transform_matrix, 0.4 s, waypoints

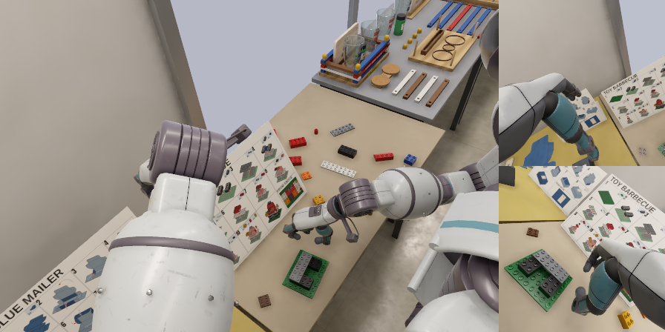R 444 32 50, 5 1 -100, 91 42 6, 24, tips 24 27 134, 25 89 135, 8 55 93. L 521 328 507, 1 0 -100, -100 0 -1, 119, tips 22 14 152, 30 -130 154, 6 -130 154. Base. Camera 109 518 1052, 50 -46 -74, -76 -64 -12
right matrix: -0.421 0.905 0.054 0.444 0.907 0.421 0.013 0.032 -0.011 0.055 -0.998 0.050; gripper: 0.024; thumb: 0.024 0.027 0.134; index: 0.025 0.089 0.135; middle: 0.008 0.055 0.093
left matrix: -0.002 -1.000 0.006 0.521 -1.000 0.002 0.002 0.328 -0.002 -0.006 -1.000 0.507; gripper: 0.119; thumb: 0.022 0.014 0.152; index: 0.030 -0.130 0.154; middle: 0.006 -0.130 0.154
base: 0.000 0.000 0.000

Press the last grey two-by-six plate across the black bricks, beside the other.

right matrix: -0.799 0.601 0.018 0.483 0.601 0.798 0.034 -0.082 0.006 0.038 -0.999 0.050; gripper: 0.027; thumb: 0.024 0.025 0.134; index: 0.025 0.090 0.135; middle: 0.008 0.054 0.092
left matrix: -0.002 -1.000 0.004 0.520 -1.000 0.002 0.003 0.328 -0.003 -0.004 -1.000 0.506
